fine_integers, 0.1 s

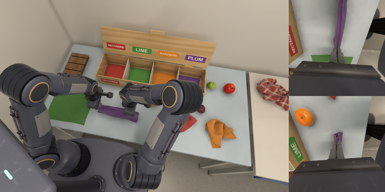R 359 -81 107, 0 0 -100, -100 1 0, 3. L 361 108 108, 0 0 -100, -100 1 0, 3. Base. Camera 40 -208 1003, 42 8 -90, 18 -98 0
35933,-8139,10683,22105,-22267,-2,266,36060,10767,10769,-22122,22234,13,306,0,0,0

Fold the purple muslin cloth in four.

37011,-8149,9823,22105,-22274,33,53,37179,10846,9911,-22107,22240,7,597,0,3,0
